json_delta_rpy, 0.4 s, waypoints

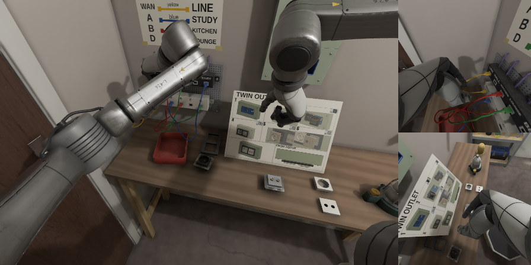R 479 -348 1133, 62 10 -77, -50 -71 -50, 11, tips 15 31 134, 16 70 135, 7 47 80, -11 44 71. L 789 -80 1144, 52 -22 -83, -37 -93 1, 11, tips 15 -31 134, 17 -70 135, 7 -47 80, -11 -44 71. Base. Head -17 41. Camera 130 -30 1423, 73 -22 -65, -29 -96 0

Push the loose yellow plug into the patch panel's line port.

{"right": {"position": {"x": 6.9, "y": 2.1, "z": -2.0}, "rotation": {"roll": -0.1, "pitch": 0.3, "yaw": 0.0}, "grip": 0.10, "thumb": {"thumb_x": 0.3, "thumb_y": -0.9, "thumb_z": 0.0}, "index": {"index_x": -0.1, "index_y": -0.4, "index_z": -0.3}, "middle": {"middle_x": -0.1, "middle_y": 0.2, "middle_z": 0.1}, "ring": {"ring_x": 0.0, "ring_y": -0.3, "ring_z": -0.6}}, "left": {"position": {"x": 5.0, "y": 2.7, "z": -4.0}, "rotation": {"roll": -0.6, "pitch": -0.1, "yaw": 0.1}, "grip": 0.10, "thumb": {"thumb_x": 0.0, "thumb_y": 0.1, "thumb_z": -0.2}, "index": {"index_x": -0.5, "index_y": 0.1, "index_z": 0.0}, "middle": {"middle_x": -0.1, "middle_y": 0.3, "middle_z": -0.2}, "ring": {"ring_x": 0.0, "ring_y": 0.0, "ring_z": 0.1}}, "base": {"forward": -26.6, "left": -11.3, "turn_left": 0.0}}
